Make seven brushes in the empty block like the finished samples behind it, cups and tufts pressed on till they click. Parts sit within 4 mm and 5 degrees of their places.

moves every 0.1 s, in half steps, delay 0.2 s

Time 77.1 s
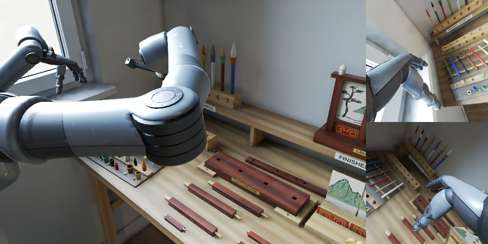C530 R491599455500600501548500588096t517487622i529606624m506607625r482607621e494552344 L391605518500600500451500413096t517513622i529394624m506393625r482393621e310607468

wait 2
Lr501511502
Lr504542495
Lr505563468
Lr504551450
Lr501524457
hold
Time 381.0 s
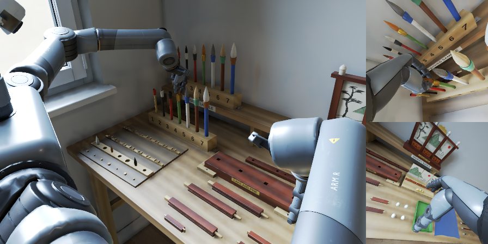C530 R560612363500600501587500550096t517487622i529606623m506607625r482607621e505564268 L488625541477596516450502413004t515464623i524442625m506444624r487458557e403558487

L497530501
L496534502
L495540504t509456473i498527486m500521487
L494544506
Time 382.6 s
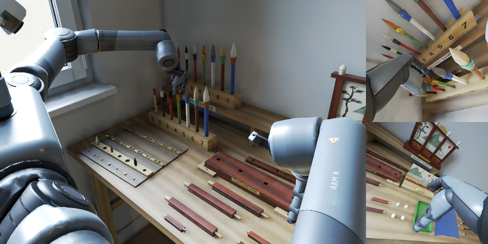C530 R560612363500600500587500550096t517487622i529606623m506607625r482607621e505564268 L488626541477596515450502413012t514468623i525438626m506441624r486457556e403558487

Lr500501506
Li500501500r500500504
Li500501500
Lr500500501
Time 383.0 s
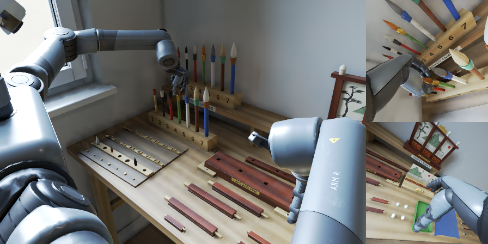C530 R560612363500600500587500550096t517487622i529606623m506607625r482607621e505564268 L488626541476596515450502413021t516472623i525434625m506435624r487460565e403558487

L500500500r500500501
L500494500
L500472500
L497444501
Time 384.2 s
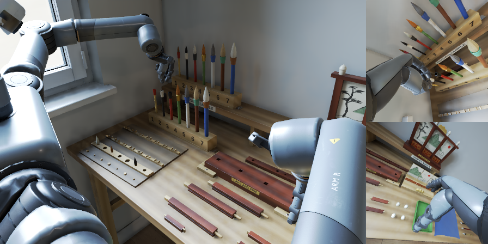C530 R560612363500600501587500550096t517487622i529606623m506607625r482607621e505564268 L469615536475596516451502413005t518461621i525441623m506440623r487459566e382551483

L412558478499496504500
L410558477
L409560478501496503500
L411558480
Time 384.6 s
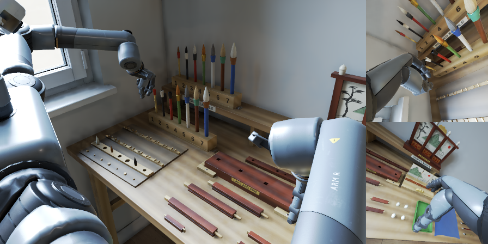C530 R560612363500600501587500550096t517487622i529606623m506607625r482607621e505564268 L449627531473595515453501411014t517468623i525437624m506437625r487460566e369549477

L411558480499496502500
L411558480499496502500e460492469
L409558478501496503500
L412558478
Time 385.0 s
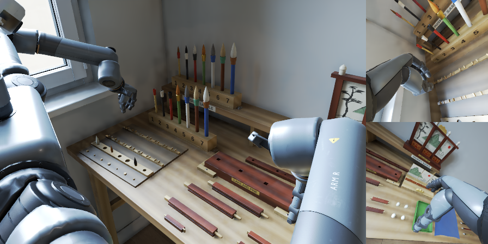C530 R560612363500600501587500550096t517487622i529606623m506607625r482607621e505564268 L429640527472595515456500410015t517469624i525437624m506437625r487460566e360546470

L409560478501498503500
L415554480501496503500
L434542483
L454530489499498502500
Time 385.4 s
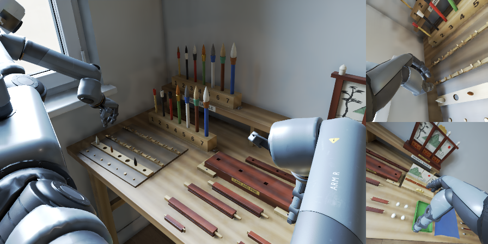C530 R560612363500600501587500550096t517487622i529606623m506607625r482607621e505564268 L409652522470594515457501410015t517469624i525437624m506437625r487460566e355544465

L476516494
hold
hold
hold
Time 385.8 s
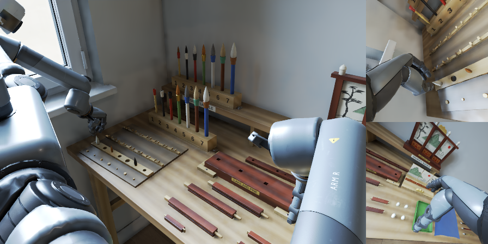C530 R560612363500600501587500550096t517487622i529606623m506607625r482607621e505564268 L401657519469594514458500409015t517469624i525437624m506437625r487460566e354543464

hold
L498514499
L495528497
L495536497
L498536499
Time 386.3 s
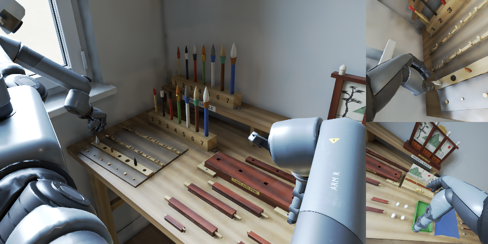C530 R560612363500600501587500550096t517487622i529606623m506607625r482607621e505564268 L401659519469594514458500409015t517469624i525437624m506437625r487460566e356544466

L500532500
L500524500t500497500i500502500m500503500
L498514499t500494500i500504500m500505500
L498506499m500506500
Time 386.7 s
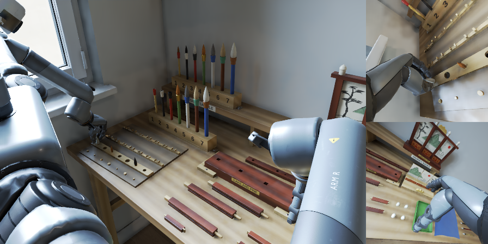C530 R560612363500600501587500550096t517487622i529606623m506607625r482607621e505564268 L400666519469594514458500409015t517469624i525437624m506437625r487460566e359547470

L500502500t500495500i500504500m500506500
Lt500500499i500499500m500506500
Lt501496499i500502500m500502499
Lt501490496i500504498m500503497r500500498
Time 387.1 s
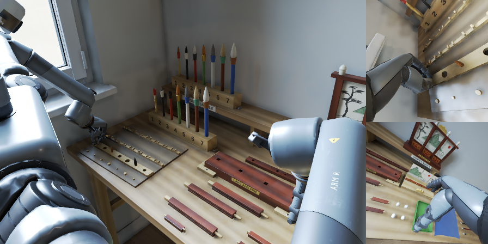C530 R560612363500600501587500550096t517487622i529606623m506607625r482607621e505564268 L400668519469594514458500409006t517465624i525440625m506443625r487460566e360547470

Lt501487496i500506498m500503497r500500497
Lt501489497
L500496500m500505498r500500497
L500476500i499506498r500500497
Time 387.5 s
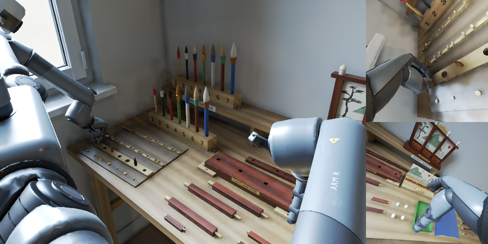C530 R560612363500600500587500550096t517487622i529606623m506607625r482607621e505564268 L400668519469594514458500409004t517463623i525440624m506444624r487460564e360548470

L505452503t501490497e470486469
L528438511498500496500i499507498r500500497
L555434522495500489500t502489497
L573438531493502486500r500499497
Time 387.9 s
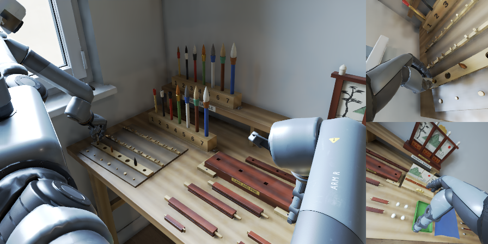C530 R560612363500600500587500550096t517487622i529606623m506607625r482607621e505565268 L401661519469594514458500409004t517463623i525440624m506444624r487460561e355545466

L581446537493502486500t502489496
L584450536494500484500
L582450535494500484500t501488495i499508497m500506497r500499499
L582448535494502484500t501488496r500499499
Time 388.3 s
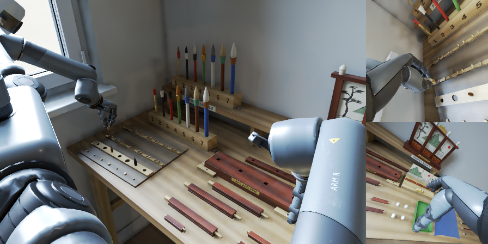C530 R560612363500600501587500550096t517487622i529606623m506607625r482607621e505564268 L418649526479597509458499409004t517462623i525440625m506444624r487459558e357545467

L582448535494502484500r500499499
L582450535494500484500
L581450537494500484500t502487495
L581450537494502484500
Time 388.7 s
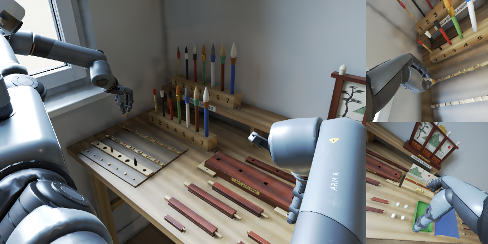C530 R560612363500600501587500550096t517487622i529606623m506607625r482607621e505564268 L436638534490599504458500409004t516462623i525440624m506444624r486458557e363548473

L581450534494502484500t502486495i499508497
L581450534494500484500
L581452537494500484500
L581456537493500486500e557508526
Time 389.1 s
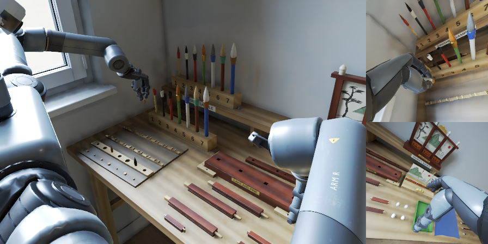C530 R560612363500600501587500550096t517487622i529606623m506607625r482607621e505564268 L455628541502600498457499410004t516462623i525440624m506444624r486457557e371551479

L577466536493500486500e558510524
L560492530498500489500
L532522521
L514520512501500498500
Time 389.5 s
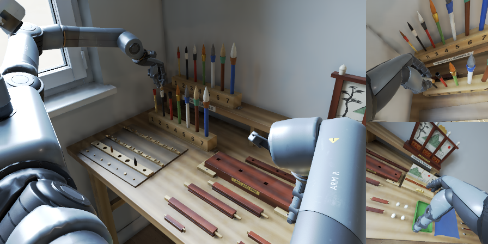C530 R560612363500600501587500550096t517487622i529606623m506607625r482607621e505564268 L472620549512599493457499410004t516462623i525440624m506444624r486457557e383554484

hold
hold
hold
hold
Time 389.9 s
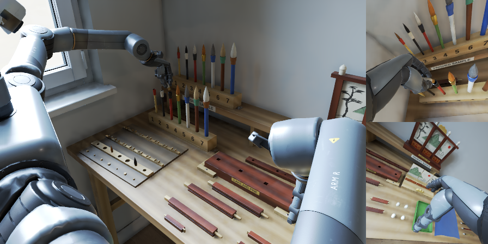C530 R560612363500600500587500550096t517487622i529606623m506607625r482607621e505564268 L475623551513599493457499410004t516462623i525440624m506444624r486457557e386555485

hold
hold
L504504501
L507510500501498503500
L506512499
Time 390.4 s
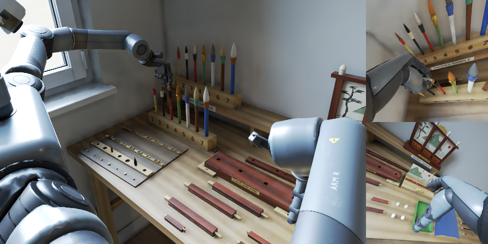C530 R560612363500600500587500550096t517487622i529606623m506607625r482607621e505564268 L475623551513599493457500410004t516462623i525440624m506444624r486457557e386555485

L503510499
L493506503
L489502505501500503500
L497500501506500516500
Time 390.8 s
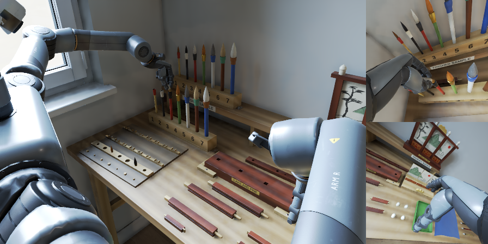C530 R560612363500600501587500550096t517487622i529606623m506607625r482607621e505564268 L476626551512599494457499410004t516462623i525440624m506444624r486457557e387556485

L509498494513502528500
L514500493516502534500
L516502494517500535500
L516502494517500535500
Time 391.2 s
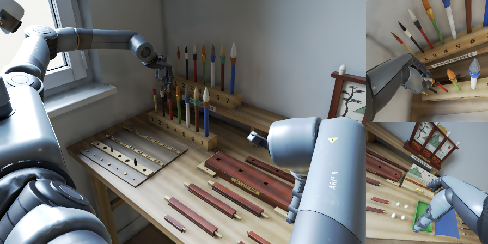C530 R560612363500600500587500550096t517487622i529606623m506607625r482607621e505564268 L476625551498600500457499410003t516462623i525440624m506444624r486457557e392555486

L514504493516500534500
L509502494510500521500
L504500498
hold
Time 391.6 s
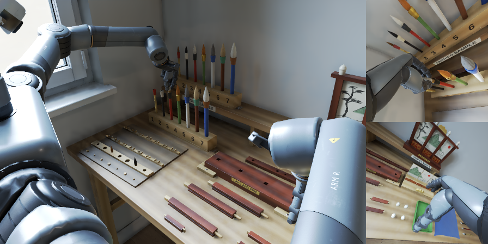C530 R560612363500600500587500550096t517487622i529606623m506607625r482607621e505564268 L478626550474596512457499410003t516462623i525440624m506444624r486457557e402555486

hold
hold
hold
L501506496t503483494i499511496m500508496
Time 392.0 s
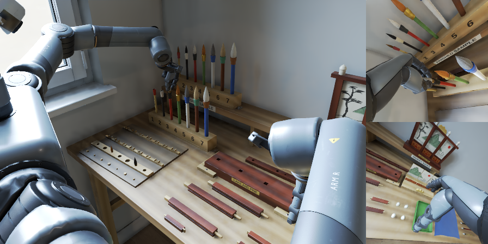C530 R560612363500600500587500550096t517487622i529606623m506607625r482607621e505564268 L478626550473595512457499410003t516462623i525440624m506444624r486457557e402555486

L499510494t505472487i499517493m500514493r500500501
L499512497t506465481i498521490m500517490
L498512499t506465481
L498516499i498523490m500513493r500500499
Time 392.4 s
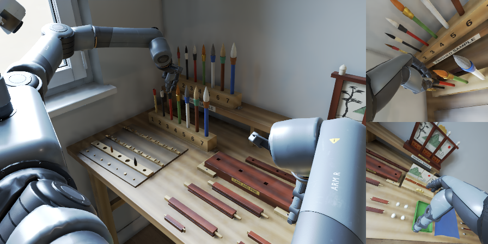C530 R560612363500600501587500550096t517487622i529606623m506607625r482607621e505564268 L478627550473595512457499410002t517461623i525440624m506445624r486457557e402555487

L497522501m500511494
L497526501
L496532502
L495536504
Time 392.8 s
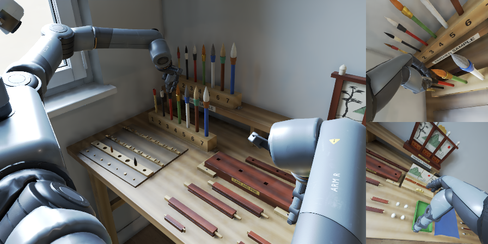C530 R560612363500600501587500550096t517487622i529606623m506607625r482607621e505564268 L478628549474596513457501410000t516460622i525439624m506449622r486457557e402555487

L495540504t506466481i498521491m500513492
hold
L494540506
hold
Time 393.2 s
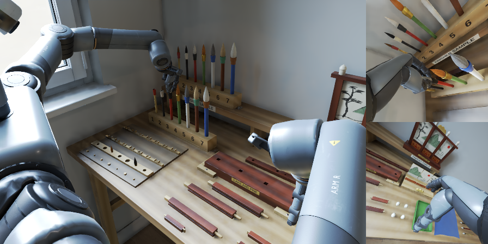C530 R560611362500600501587499550096t517487622i529606623m506607625r482607621e505564268 L478628549475596514457502410000t516459622i525439624m506449622r486457556e402556487

hold
L493532503t505474487i499516494m500510495
L495522504t501491497i500506499m500503499
L497516505t500501500i500499500m500499500
L498510503t500501500i500499500
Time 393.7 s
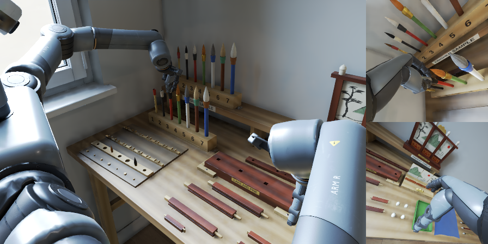C530 R560612362500600501587499550096t517487622i529606623m506607625r482607621e505564268 L478628549474596514457501410000t516460622i525439624m506448622r486457556e402556487

L497504501t500501500i500499500m500498500
L498496499t500501500i500499500m500497501
Lt500505500i500496500m500492501r500501502
L501498498t500507501m500489502r500501505
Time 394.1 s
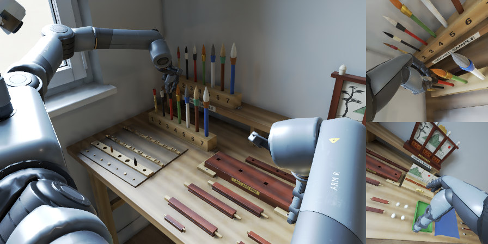C530 R560612363500600500587500550096t517487622i529606623m506607625r482607621e505564268 L478628550473596512457500410004t516462622i525436625m506447622r486457556e402555487

Li500497499m500488502r500501505
Li500500499m500495502r500501506
Lt500502501i500502500r500501505
Li500504500r500501504
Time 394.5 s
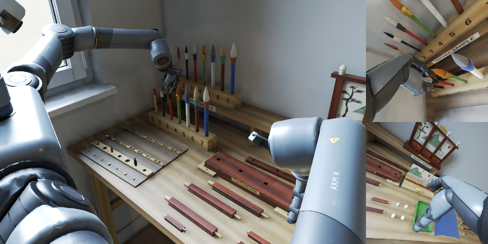C530 R560612363500600501587500550096t517487622i529606623m506607625r482607621e505564268 L478628549473595512457499410018t516469623i525432624m506435624r487459562e402555487

Lm500501500
Lt501500500i500502500r500500501
Lr500500501
hold
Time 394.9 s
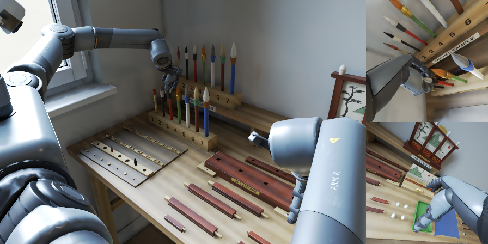C530 R560612363500600501587500550096t517487622i529606623m506607625r482607621e505564268 L478628549473595512457499410017t516470624i525436624m506436625r487460566e402555487

hold
L500474500
L498446499
L493420488
L486416474t500498500i500502500m500502500
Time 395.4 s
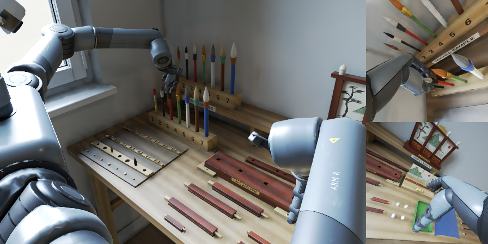C530 R560612363500600500587500550096t517487622i529606623m506607625r482607621e505564268 L478624550473596512457499410017t517470624i525436624m506436625r487460567e401554486

L475460447501500503500t500494499m500503499
L466516425t500499500i500501500m500502500
L461550417i500501500
L461564417499498502500
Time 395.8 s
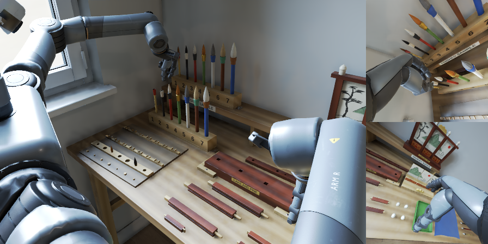C530 R560612363500600501587500550096t517487622i529606623m506607625r482607621e505564268 L474613541473595513457500410012t517467623i525438624m506438624r487460567e392550485

L461566417
L463564418499500504500
L463564418
L463566418499498502500e488500497
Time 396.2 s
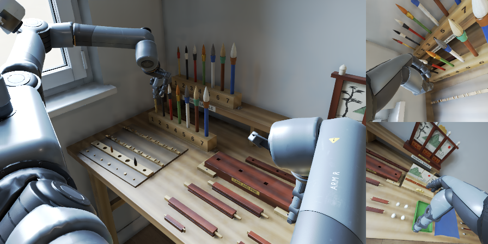C530 R560612363500600500587500550096t517487622i529606623m506607625r482607621e505564268 L466625523472595513457500410013t517468624i525438624m506439625r487460567e384550483

L463564418499498502500e494500498
L463562418
L461564417499498504500
L463564418
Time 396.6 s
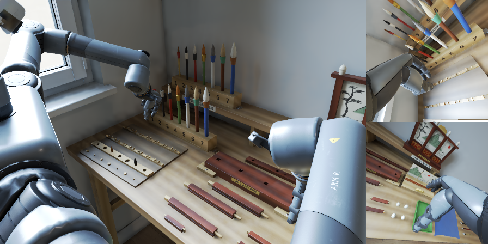C530 R560612363500600500587500550096t517487622i529606623m506607625r482607621e505564268 L458639506471595514458500409013t517468624i525439624m506439625r487460567e382551483

L463564418
L465560422
L471548438501500503500
L478534457
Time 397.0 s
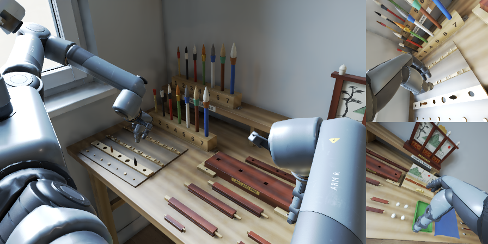C530 R560612363500600500587500550096t517487622i529606623m506607625r482607621e505564268 L450652488470594514458500409013t517468624i525439624m506439625r487460567e386555485

L488518478
hold
L500500500
hold
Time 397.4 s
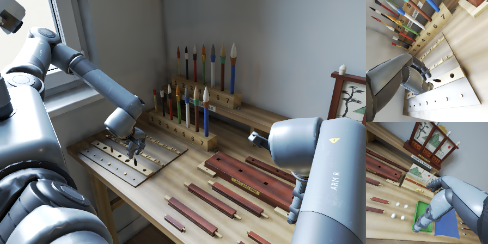C530 R560612363500600501587500550096t517487622i529606623m506607625r482607621e505564268 L446658480469594514458500409013t517468624i525439624m506439625r487460567e389557486

hold
L503520502
L504540505
L502544504e532516506
L501538503t500497500i500502500m500503500
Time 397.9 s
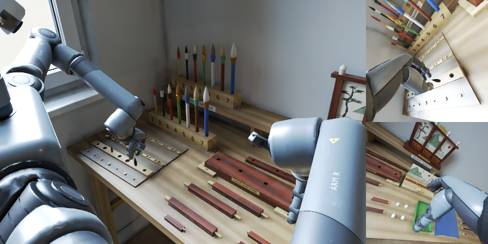C530 R560612363500600501587500550096t517487622i529606623m506607625r482607621e505564268 L446661480469594514458500409013t517468624i525439624m506439625r487460567e392560487

L502522501t500494500i500504500m500505500
Li500504500m500505500
L500500500t500494500i500504500m500505500
Lt500500499i500500499m500505500
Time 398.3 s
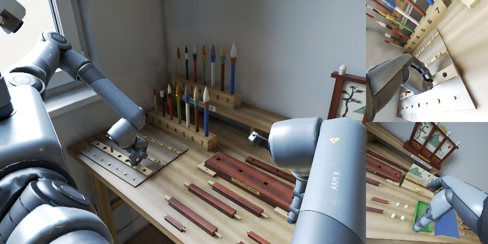C530 R560612363500600500587500550096t517487622i529606623m506607625r482607621e505564268 L447668481469594514458500409007t517465624i525441625m506442625r487460567e396562487

Lt500496498i500502499m500501499
Lt501490497i500504499m500503498r500500498
Lt501487496i500506498m500503497r500500497
Lm500504498
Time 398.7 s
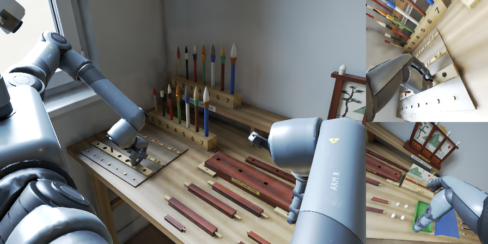C530 R560612363500600500587500550096t517487622i529606623m506607625r482607621e505564268 L447668481469594514458500409004t517464623i525441624m506445625r487460567e396562487

L500496500i499507498r500500497
L500476500r500500497
L501454506498498499500r500500497
L505440532497498493500
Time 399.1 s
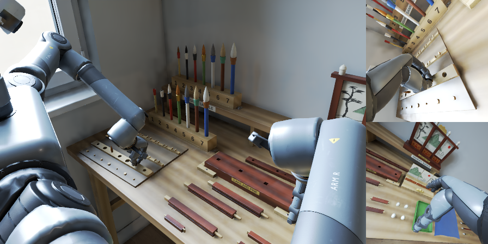C530 R560612363500600501587500550096t517487622i529606623m506607625r482607621e505564268 L447667481469594514458500409002t516461623i525441625m506445624r487460563e394560487

L511436560496500488500r500500497
L516440578495498485500
L518448589494498484500
L519452591494498484500r500499498
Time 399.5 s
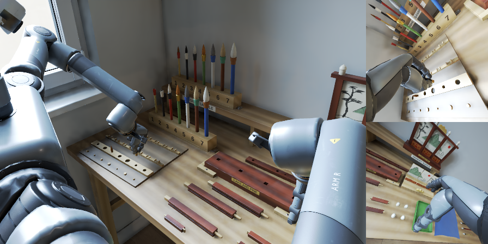C530 R560612363500600501587500550096t517487622i529606623m506607625r482607621e505564268 L449654489474596512459500409001t516461623i525442625m506445624r487460559e381553483

L519450591494498484500
L519450591493498481500
L519450591493498481500t502491497r500498499
L517450590495498482500t502490497i499507497
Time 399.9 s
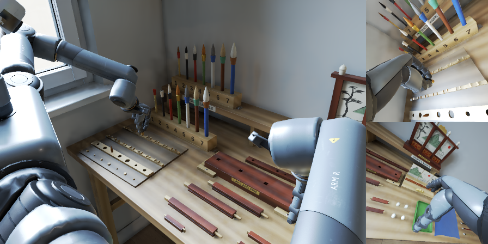C530 R560612363500600501587500550096t517487622i529606623m506607625r482607621e505564268 L453644509485599506461500408001t516461623i525442625m506445624r487459557e372550479

L519450591495498482500
L518452593495498482500
L518452593495498482500t502490497
L517452590495498482500t502489496m500504498
